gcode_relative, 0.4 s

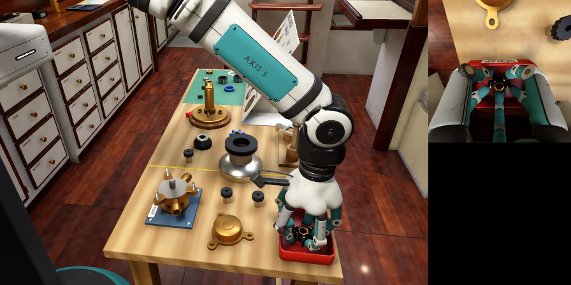R 747 66 27, 0 0 -100, 77 64 0, 40, tips 0 -33 147, 30 -10 146, 17 23 146, -13 18 146, -28 -9 146. Base. Camera 685 -391 529, -20 80 -56, 97 23 -2

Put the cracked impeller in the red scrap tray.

G91 G1 X0.0 Y0.0 Z1.2 A0.0 B0.0 C0.0 S46.9
M100 (index) -0.2 0.0 1.1
M100 (middle) 0.4 0.9 -0.4
M100 (ring) -3.2 4.4 -0.1
